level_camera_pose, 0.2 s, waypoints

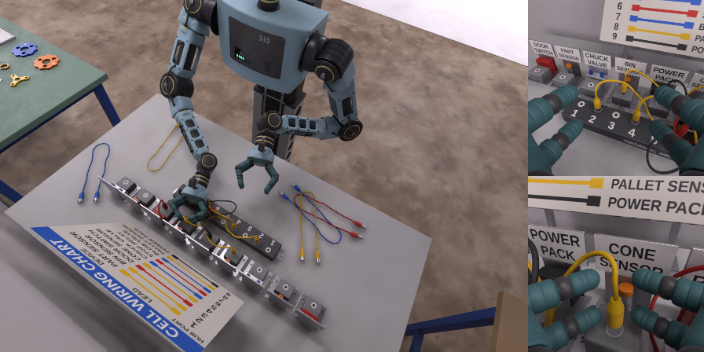R -203 860 364, -24 14 -96, -97 -4 24, 23, tips 19 -20 109, 19 20 109, -19 21 109, -19 -20 109. L 16 747 435, -20 35 -92, -98 0 21, 64, tips 19 40 123, 19 -40 123, -19 -40 124, -19 40 124. Base. Camera 930, 5 84 54, 100 -6 0
R449715341476514404403496524023t500500500i500500500m500500500r500500500 L504687359480535408402500521064t500500500i500500500m500500500r500500500 B500500500

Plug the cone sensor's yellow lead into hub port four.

R449714342476514404403496524026t500498500i500502500m500501500r500499500
